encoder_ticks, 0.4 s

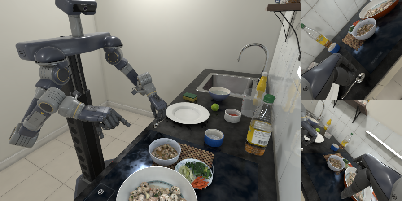R joints 83 46 -60 116 75 -71 -19, 469 -270 1103, 36 21 -91, 78 46 42, 72, tips 15 -12 123, 16 106 124, 7 44 74, -10 40 66, -21 39 59. L joints 31 38 -66 108 19 -87 30, 479 58 965, 0 0 -100, -96 29 0, 0, tips 15 -43 121, 25 -51 126, 4 -50 125, -10 -41 60, -21 -40 54. Torso joints 640. Camera 869 -662 1489, -46 77 -44, 87 50 -3
2995,2576,1370,3366,2904,1245,1831,72,15,-12,123,16,106,124,7,44,74,-10,40,66,-21,39,59,2397,2476,1295,3271,2269,1064,2393,0,15,-43,121,25,-51,126,4,-50,125,-10,-41,60,-21,-40,54,640

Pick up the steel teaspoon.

2995,2576,1369,3366,2904,1245,1831,72,15,-12,123,16,106,124,7,44,74,-10,40,66,-21,39,59,2475,2507,1280,3236,2482,1155,2112,0,14,-43,122,24,-49,125,5,-50,125,-10,-41,60,-21,-40,54,640
